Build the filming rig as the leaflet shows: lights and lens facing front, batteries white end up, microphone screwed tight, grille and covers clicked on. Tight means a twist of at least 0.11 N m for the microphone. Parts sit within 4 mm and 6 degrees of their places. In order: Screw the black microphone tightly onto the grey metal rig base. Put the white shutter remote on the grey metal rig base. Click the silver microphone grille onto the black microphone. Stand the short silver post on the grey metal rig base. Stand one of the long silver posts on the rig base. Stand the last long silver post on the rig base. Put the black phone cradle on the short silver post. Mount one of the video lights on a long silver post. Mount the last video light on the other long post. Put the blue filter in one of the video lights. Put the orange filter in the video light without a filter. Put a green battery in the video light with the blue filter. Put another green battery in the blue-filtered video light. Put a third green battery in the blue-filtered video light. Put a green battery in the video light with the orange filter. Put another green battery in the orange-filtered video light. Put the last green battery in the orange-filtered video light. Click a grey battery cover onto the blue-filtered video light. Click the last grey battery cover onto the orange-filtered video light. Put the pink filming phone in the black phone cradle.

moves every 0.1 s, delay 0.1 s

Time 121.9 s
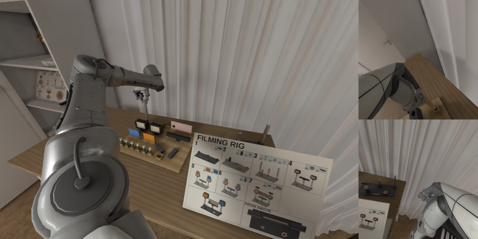C533 R635569306474595514556504583104t509490633i525612635m507613635r489613631e644559199 L444602463504599511593500462002t516463634i517439635m507451568r489453560e430532364 E546533

L501494497t501481493
L501487497t501481493
L505478495500501500500t501481493e508494501
L514471492500503500500t501481493
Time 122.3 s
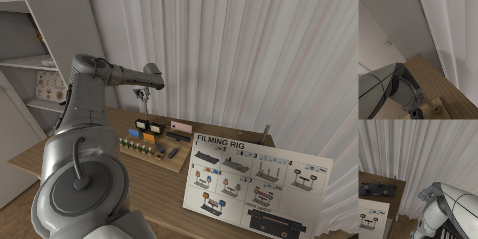C533 R635569306474596514556504583104t509490633i525612635m507613635r489613631e644559199 L445597463504599511592500462002t516463634i517439635m507451568r489453560e430530364 E546533

L527472486500506500500t501481493
L540481481500510500500t501481493
L547491478500513500500t501481493
L550496477500515500500t501481493
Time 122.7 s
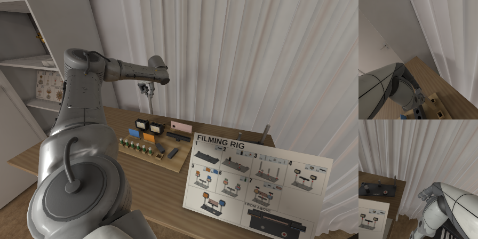C533 R635569306474595514556504583104t509490633i525612635m507613635r489613631e644559199 L460589456505599511587501450002t516463634i517439635m507451568r489453560e428527362 E546533

L550499476499517500500t501481493
L550500476499518500500t501481493e511496504
L550500476499518499500t501481493
L549499477500518499500t501481493
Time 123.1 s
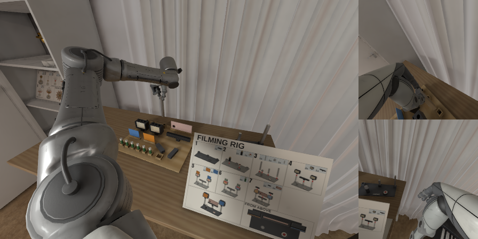C533 R635569306474596514556504583104t509490633i525612635m507613635r489613631e644559199 L480589447507599509572501431002t516463634i517439635m507451568r489453560e429525362 E546533

L548499477499519500500t501481493
L547500477499519500500t501481493
L547500478500519499500t501481493
L546499478500519499500t501481493e517497506
